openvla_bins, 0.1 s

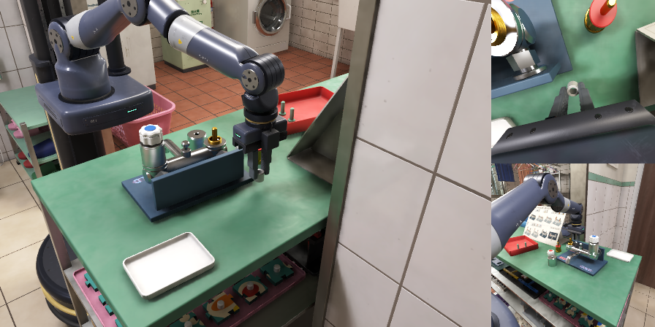R 30 16 911, 0 84 54, 81 -31 49, 22. Base. Camera 552, 1 -84 -54

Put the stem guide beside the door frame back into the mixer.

122 111 122 128 128 128 1 128 128 128
